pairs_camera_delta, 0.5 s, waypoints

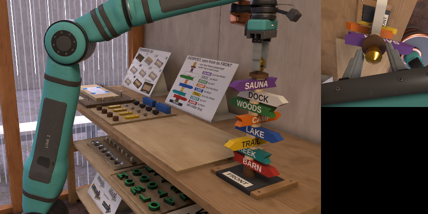R 272 -115 917, -1 97 26, -56 21 -80, 46. Camera 1288, 1 -97 -26

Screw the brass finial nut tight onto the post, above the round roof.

position x=+0 y=+0 z=+0 rotation rx=+0.0 ry=+1.2 rz=+0.5 grip=-46
